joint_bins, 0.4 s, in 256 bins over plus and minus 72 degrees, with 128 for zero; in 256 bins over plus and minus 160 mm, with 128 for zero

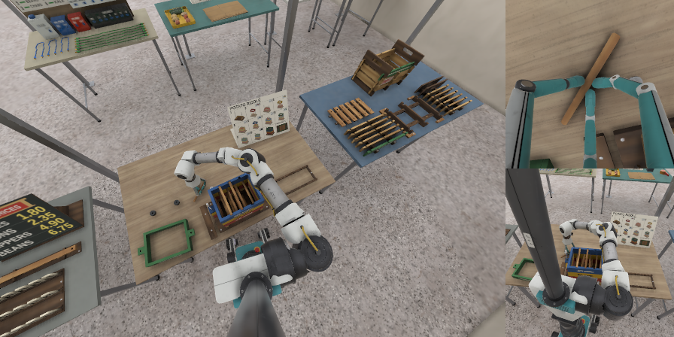R joints 96 -11 -119 58 -72 67 10, 527 216 12, 0 0 -100, -58 -81 -1, 12, tips 0 -15 199, 8 6 199, -10 7 198. Torso joints 309. Base. Camera 98 -18 1053, 42 -11 -90, -26 -97 0

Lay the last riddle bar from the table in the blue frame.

139 135 134 141 130 134 126 0 128 128 128 128 127 128 127 128 129 128 128 128 128
